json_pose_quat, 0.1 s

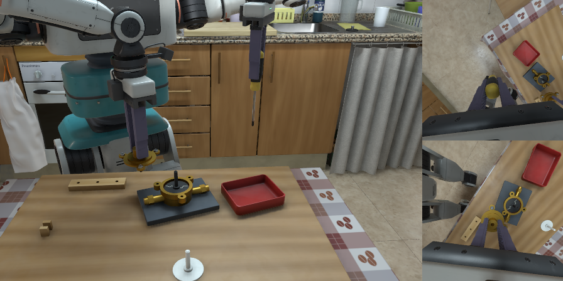R 355 -49 131, 1 1 -100, 100 4 1, 26. L 325 278 251, 0 0 -100, 64 -77 0, 28. Base. Camera 1007 -244 484, -77 45 -45, 50 87 0
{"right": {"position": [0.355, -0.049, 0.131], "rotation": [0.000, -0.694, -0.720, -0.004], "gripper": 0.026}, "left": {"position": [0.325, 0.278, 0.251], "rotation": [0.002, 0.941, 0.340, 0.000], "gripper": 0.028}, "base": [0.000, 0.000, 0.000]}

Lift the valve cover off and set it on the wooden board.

{"right": {"position": [0.317, -0.080, 0.125], "rotation": [0.000, -0.720, -0.694, 0.002], "gripper": 0.022}, "left": {"position": [0.325, 0.278, 0.252], "rotation": [0.002, 0.941, 0.340, 0.001], "gripper": 0.000}}
